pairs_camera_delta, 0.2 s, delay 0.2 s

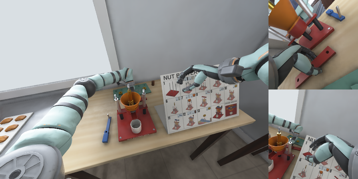R 182 -16 335, -41 62 67, -6 -75 65, 26, tips 13 20 105, 20 59 105, 6 59 105. L -10 88 642, 9 78 63, -35 -57 75, 33, tips 12 -14 105, 20 -59 106, 5 -59 105. Base. Head 28 29. Camera 1323, -9 -77 -63

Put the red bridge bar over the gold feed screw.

R: position x=+0 y=+0 z=+0 grip=-1 thumb thumb_x=+0 thumb_y=+0 thumb_z=+0 middle middle_x=+0 middle_y=-1 middle_z=+0 | L: position x=+0 y=+1 z=+1 rotation rx=-0.1 ry=+0.0 rz=+0.0 grip=-17 thumb thumb_x=+0 thumb_y=-8 thumb_z=-1 index index_x=+0 index_y=+6 index_z=-1 middle middle_x=+0 middle_y=+4 middle_z=-1 | base forward=+0 left=+0 turn_left=+0.0 | head pan=-0.1 tilt=+0.0
